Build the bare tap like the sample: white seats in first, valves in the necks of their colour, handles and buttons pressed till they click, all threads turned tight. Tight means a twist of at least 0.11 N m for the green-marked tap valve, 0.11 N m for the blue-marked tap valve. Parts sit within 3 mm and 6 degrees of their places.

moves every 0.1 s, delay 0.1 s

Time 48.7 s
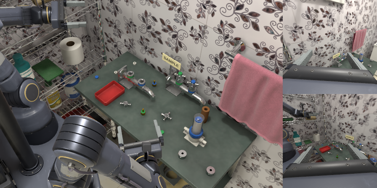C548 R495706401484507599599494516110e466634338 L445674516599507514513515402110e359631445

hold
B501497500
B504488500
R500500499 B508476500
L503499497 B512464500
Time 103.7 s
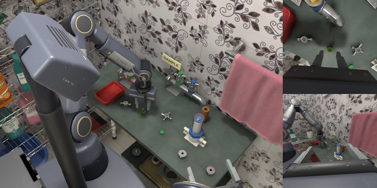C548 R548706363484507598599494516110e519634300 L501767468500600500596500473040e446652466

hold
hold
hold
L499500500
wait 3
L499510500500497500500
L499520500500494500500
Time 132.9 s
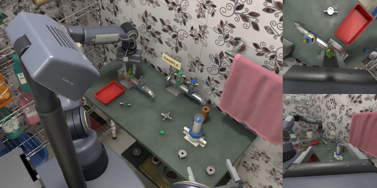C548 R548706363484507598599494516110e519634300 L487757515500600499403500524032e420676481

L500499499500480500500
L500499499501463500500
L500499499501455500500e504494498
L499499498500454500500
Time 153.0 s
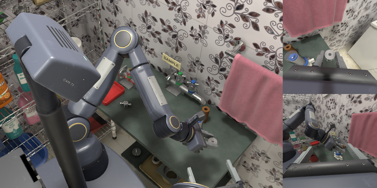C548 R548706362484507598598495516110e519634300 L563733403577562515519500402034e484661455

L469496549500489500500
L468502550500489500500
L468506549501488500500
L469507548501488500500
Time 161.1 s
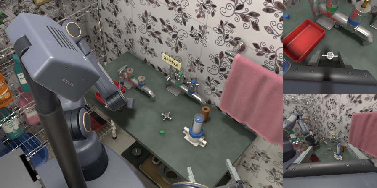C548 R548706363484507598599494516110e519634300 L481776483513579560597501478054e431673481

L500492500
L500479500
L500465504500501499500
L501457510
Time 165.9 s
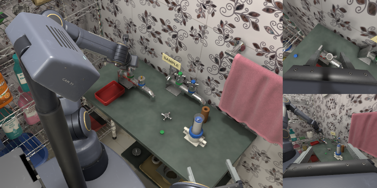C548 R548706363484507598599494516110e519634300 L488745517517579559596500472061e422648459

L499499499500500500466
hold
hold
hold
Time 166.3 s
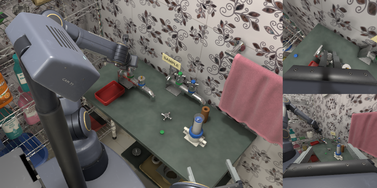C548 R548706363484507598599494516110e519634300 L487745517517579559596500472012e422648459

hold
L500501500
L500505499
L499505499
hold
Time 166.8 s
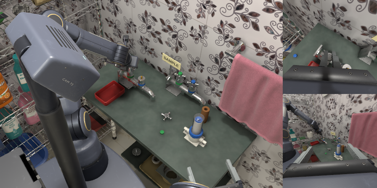C548 R548706363484507598599494516110e519634300 L488746517517579559596500472012e422648460

hold
hold
L498505498
L498510498
L498514497
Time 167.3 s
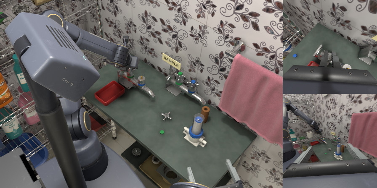C548 R548706362484507598599494516110e519634300 L488746517517578560596500472012e423649460

L498517496
L498517496
L498516497
L498509498
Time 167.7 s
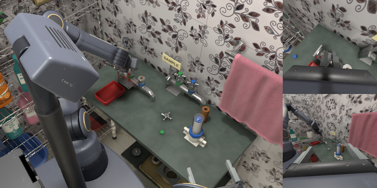C548 R548706362484507598598494516110e519634300 L488746516518576562596501472012e423649461

L498502499
L499500500
hold
hold
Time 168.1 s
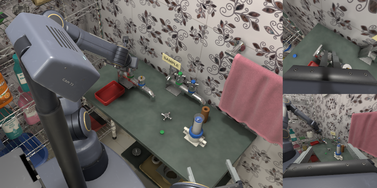C548 R548706363484507598599494516110e519634300 L488746517517579560596500472012e423649460

hold
L505491490501501500540
L513485479502503499540
L522492467503505499540
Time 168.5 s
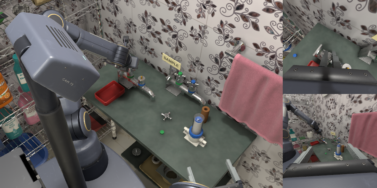C548 R548706363484507598599494516110e519634300 L488745515517578560596500471012e423648459

L529506459503506499540e511508512
L532514455504506499540e517516523
L532517455504507498531e524521527
L531517456504507498500e531523528
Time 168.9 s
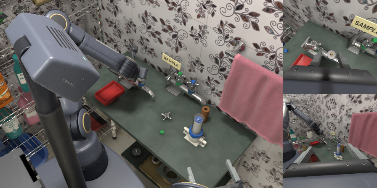C548 R548706362484507598599494516110e519634300 L500746498523575562593501464056e428650463

L531517455504507498500e539528527
L531518454504507498500e546531524
L530518456504507498500e552533519
L530521456504507498500
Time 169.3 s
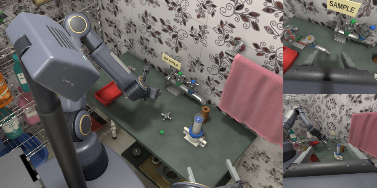C548 R548706363484507598599495516110e519634300 L513754479532570563589500454073e444661474

L528523458504506498500
L520523469503505498500
L512522481502505498500
L505514492
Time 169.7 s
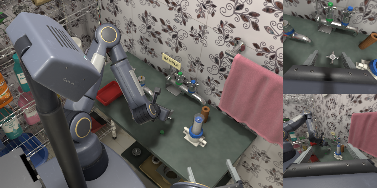C548 R548706362484507598599495516110e519634300 L525763462540566564584501446073e469676477

hold
hold
hold
L502509503
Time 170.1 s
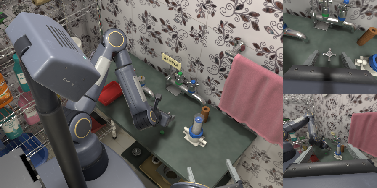C548 R548706362484507598599494516110e519634300 L527767460542565563583500444073e473680477

L504518507500501500500
L504520508
L503517506
L501509503
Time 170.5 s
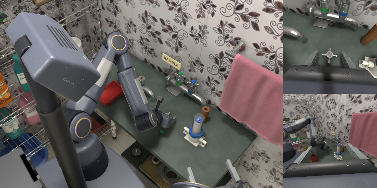C548 R548706362484507598599495516110e519634300 L528774463543565563583500444073e474685478

hold
L499499500
hold
L499500500500500500474
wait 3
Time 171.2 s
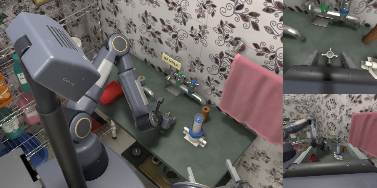C548 R548706362484507598599494516110e519634300 L529776463543565563583500444071e474687479

hold
hold
L499496500
L496484504500499500500
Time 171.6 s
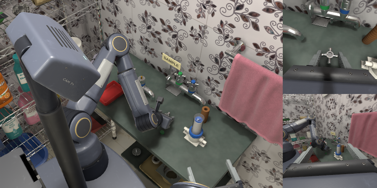C548 R548706362484507598599495516110e519634300 L529776463543565563583500444053e474687479

L491471511500497500500
L484464521500494500500
L477464530500492500500
L473465536500492500500
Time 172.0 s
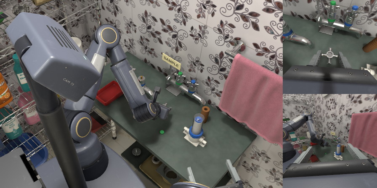C548 R548706362484507598598494516110e519634300 L524764470539565565586500449053e466677478

L472468537500492500500
L472469537501491500500e455469486
L472470537501491500500e459471481
L471472539500491500500e462471476
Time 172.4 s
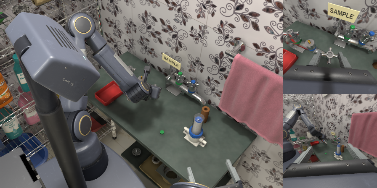C548 R548706362484507598599495516110e519634300 L511748489529565570592501462053e441657471

L471475537500492499500e468475476
L477488529501493500500
L484500520501495500500
L492504510500497500500
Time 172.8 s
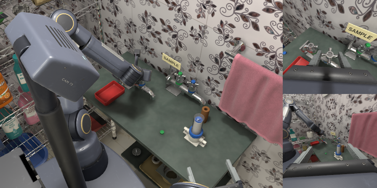C548 R548706362484507598598494516110e519634300 L502743501522565573596501471053e432651465

hold
hold
hold
hold
L499503499
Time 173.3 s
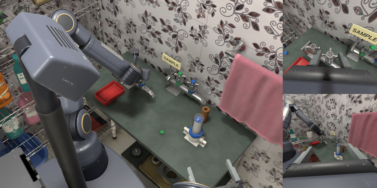C548 R548706363484507598599494516110e519634300 L501743503521565573596500472053e432651465

L500507499
L500509500
L499509500
L499508499
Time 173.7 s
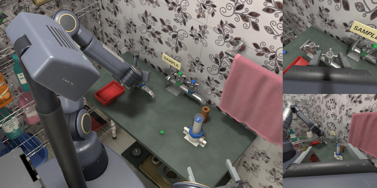C548 R548706363484507598599495516110e519634300 L501747503521565573596500472053e433654467

L499507499
L499505499
hold
hold
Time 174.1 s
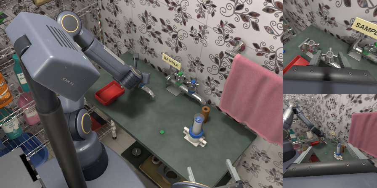C548 R548706363484507598599494516110e519634300 L501749503521565573596500472053e434656470

hold
L499500499500500500511
hold
hold
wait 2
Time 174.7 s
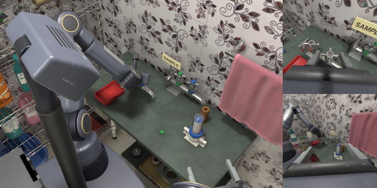C548 R548706363484507598599494516110e519634300 L501750502521565573596500472064e434656470

L500499500
L500498500
L499494500
L499489500
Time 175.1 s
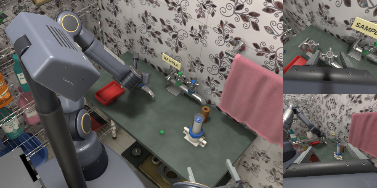C548 R548706363484507598599494516110e519634300 L501749503521565573596500472064e434655469

L499487500
L500488500
L500493500
hold
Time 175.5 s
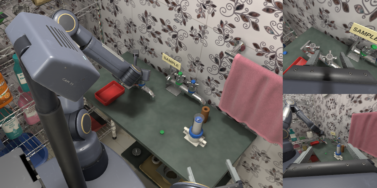C548 R548706362484507598599494516110e519634300 L501745503521565573596500472064e432652466

L499499499
hold
L499499499500500500460
L499499499500500500460
L499499500500500500460
L499499500500500500460
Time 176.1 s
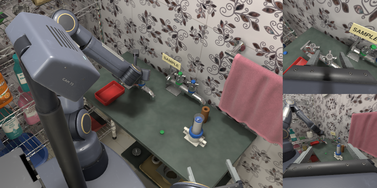C548 R548706363484507598599494516110e519634300 L501744503521565573596500472055e432652466

L499499500500500500472
hold
hold
hold
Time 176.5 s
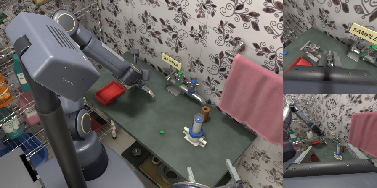C548 R548706363484507598599494516110e519634300 L501744503521565573596501472012e432652466

L499500499
L499503499
L499506499
hold
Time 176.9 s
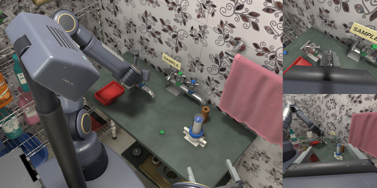C548 R548706362484507598599494516110e519634300 L501745503521565573596501472012e432652466

hold
L499501499
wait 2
L499505498
L498509498
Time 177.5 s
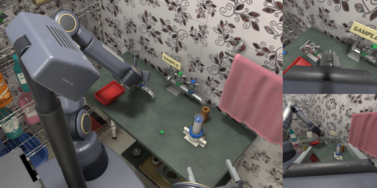C548 R548706362484507598599494516110e519634300 L501746503521564574596500472012e433653467

L497513497
L497517497
L497517497
L496515497
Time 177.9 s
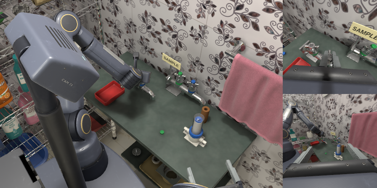C548 R548706362484507598599494516110e519634300 L501746503522562576596500472012e434655469

L496508499
L497501500
L497500500
hold
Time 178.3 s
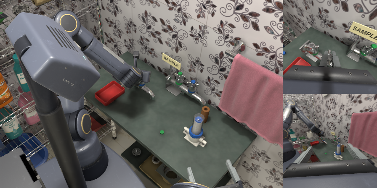C548 R548706362484507598599495516110e519634300 L501746503521564574596500472012e433654468

hold
hold
L502492489499502500524
L506485477499505500500
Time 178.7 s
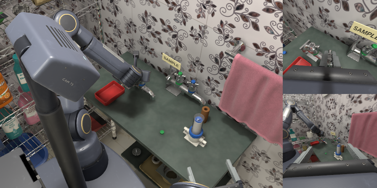C548 R548706363484507598599494516110e519634300 L501746502521565573596500472012e433653467

L511492463500508500500e503495495
L514506454500510500500e512507508
L516515449500512500500e521514515
L516517449500512500500e528516518
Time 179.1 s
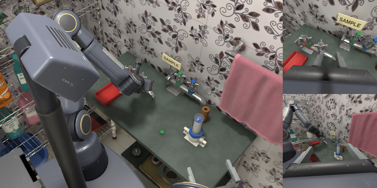C548 R548706362484507598599494516110e519634300 L506745485530565569591500460036e435652465

L515517450499512500500e534521517
L515518449499512500500e541525516
L515519449500512500500e549528513
L515520449500512500500e554531508
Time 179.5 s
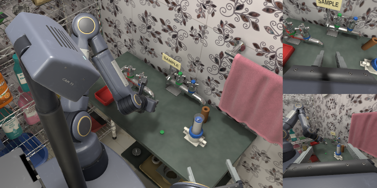C548 R548706363484507598599494516110e519634300 L513753463542566562583500444036e450660472

L514521452500512501500e556534502
L513523454499512501500
L510523466499510500500
L506522479500507500500
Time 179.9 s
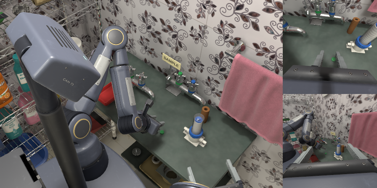C548 R548706362484507598599494516110e519634300 L519762443552566553571500430036e474675473

L502514491500504500500
hold
L498500500
hold
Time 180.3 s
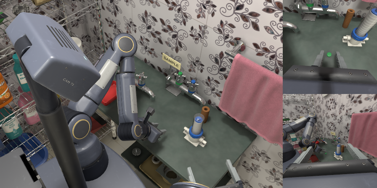C548 R548706362484507598599494516110e519634300 L520767439555566551568500426036e482683472

hold
hold
hold
L499500501
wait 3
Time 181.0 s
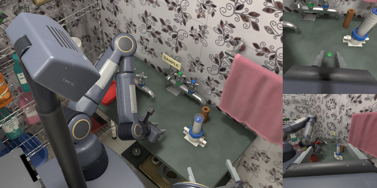C548 R548706362484507598599494516110e519634300 L520767440555567551568500426036e481682473

L503509502
L506518505
L506520506
L505517505
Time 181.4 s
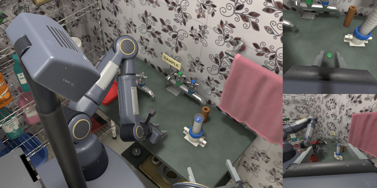C548 R548706362484507598599495516110e519634300 L522773441555567551568500426036e483686473

L502510503
hold
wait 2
L499499500500500500464
hold
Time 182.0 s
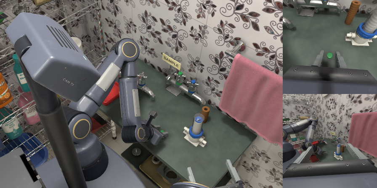C548 R548706362484507598599494516110e519634300 L523776442555567551568500426036e484690474

hold
hold
hold
hold
hold
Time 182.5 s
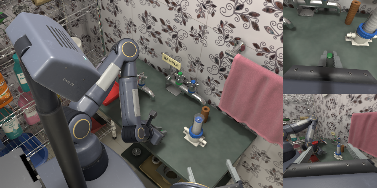C548 R548706362484507598599494516110e519634300 L523776442555567551568500426017e483690474

hold
L499491502500499500500
L497476506500498500500
L491465515500497500500
L485463527500495500500
